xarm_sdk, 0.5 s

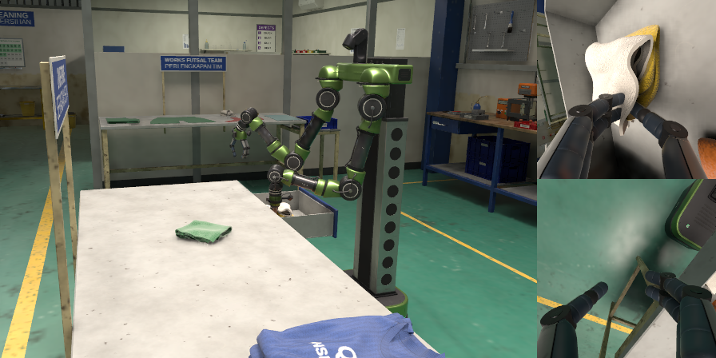R 484 -488 903, 0 0 -100, -53 85 0, 50, tips 0 -34 145, 12 33 146, -12 33 147. L 422 -66 705, -22 -69 -69, 22 66 -72, 2, tips 0 10 146, 12 -9 147, -12 -9 147. Base. Camera 1231 2202 1441, -31 -92 -23, -95 32 1
right.set_servo_cartesian([483.7, -488.1, 902.5, 180.0, 0.4, -147.9])
right.set_gripper_position(340)
right.move_thumb(0.0, -34.3, 145.2)
right.move_index(11.5, 33.4, 146.3)
right.move_middle(-11.5, 33.2, 146.6)
left.set_servo_cartesian([422.5, -66.3, 704.9, -134.0, 0.2, 162.1])
left.set_gripper_position(14)
left.move_thumb(0.0, 10.1, 146.0)
left.move_index(11.5, -9.1, 147.3)
left.move_middle(-11.5, -9.2, 147.0)
base.move(0.0, 0.0, 0.0)

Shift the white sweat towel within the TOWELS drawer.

right.set_gripper_position(339)
right.move_thumb(0.0, -34.5, 145.3)
right.move_index(11.5, 34.1, 146.3)
right.move_middle(-11.5, 33.8, 146.6)
left.set_servo_cartesian([412.8, -49.0, 690.3, -134.1, 0.1, 162.1])
left.set_gripper_position(0)
left.move_thumb(0.0, -17.4, 130.0)
left.move_index(11.5, 13.7, 135.9)
left.move_middle(-11.5, 12.6, 136.0)
base.move(-0.1, 0.0, 0.0)
